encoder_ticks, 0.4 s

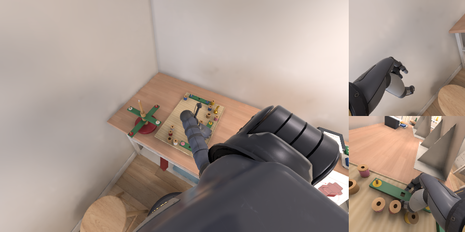R joints 3 -1 27 83 -38 -103 141, 300 -459 23, 8 -28 -96, -96 -27 0, 16, tips 16 24 124, 16 65 125, 6 44 72, -10 40 64, -21 40 58. L joints 61 110 -110 135 -21 -27 102, 341 405 256, 26 0 -97, -97 0 -26, 26, tips 15 -18 124, 15 -75 126, 7 -44 74, -10 -40 66, -22 -39 60. Torso joints 879. Base. Head -40 54. Camera 106 -47 781, 45 -38 -81, -64 -77 0
2082,2036,2350,2993,1611,872,3655,16,16,24,124,16,65,125,6,44,72,-10,40,64,-21,40,58,2745,3294,802,3588,1812,1739,3212,26,15,-18,124,15,-75,126,7,-44,74,-10,-40,66,-22,-39,60,879,0,0,2048,1593,2662

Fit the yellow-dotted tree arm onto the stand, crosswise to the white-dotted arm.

2081,2035,2348,3014,1607,855,3643,0,18,52,115,20,40,115,7,44,68,-9,40,60,-21,40,55,2745,3295,801,3588,1811,1740,3212,26,15,-19,124,15,-75,126,6,-44,74,-10,-40,66,-21,-39,60,879,0,0,2048,1594,2662
